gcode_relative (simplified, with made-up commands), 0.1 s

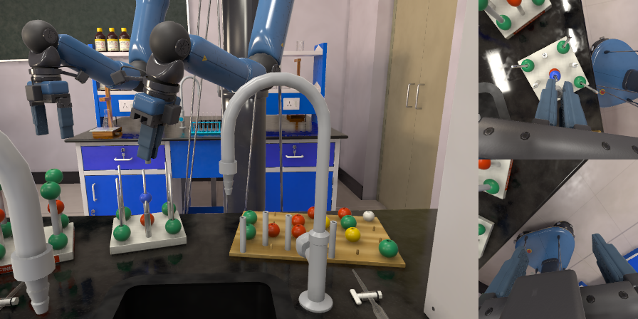R 487 -251 1002, 0 0 -100, -10 -99 0, 94. L 516 61 982, 2 -31 -95, -100 -6 0, 11. Base. Camera 1067 521 1135, -88 -40 -24, -41 91 -1

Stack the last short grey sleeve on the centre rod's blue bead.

T2 G91 G1 X0.8 Y-3.2 Z-1.0 A0.0 B0.0 C0.0 S7.0
